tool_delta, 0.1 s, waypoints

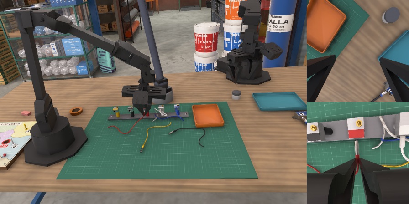R -75 435 729, -12 99 12, 99 13 -9, 4. L 287 344 763, -4 100 2, 86 3 51, 66. Camera 484, -4 47 88, 100 9 0

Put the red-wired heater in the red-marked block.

R507499500499500500496 L500500500499501501500
